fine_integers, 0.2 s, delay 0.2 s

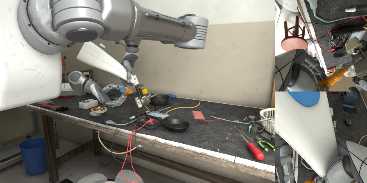R 572 -15 216, -32 -35 -88, 48 74 -47, 9, tips 17 39 131, 26 67 134, 7 61 131, -10 74 130. L 503 -39 186, 36 -88 30, 14 37 92, 18, tips 15 -31 133, 26 -64 135, 8 -67 135, -11 -65 131. Camera -220 -582 389, 82 53 -22, 54 -84 -1
57185,-1468,21567,-8361,-27343,6450,874,1695,3929,13141,2552,6712,13366,708,6134,13132,-1006,7372,12988,50341,-3931,18609,11997,4084,1039,1813,1548,-3146,13346,2551,-6416,13506,765,-6742,13477,-1070,-6550,13081

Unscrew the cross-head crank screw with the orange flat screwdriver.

57232,-1434,21872,-8450,-27466,6466,0,871,6689,11952,2461,5768,13199,654,5639,12924,-1048,6235,12578,50058,-5503,18897,11304,5291,1944,355,848,-6846,11646,2197,-4714,12794,574,-5304,12815,-1075,-6118,12938
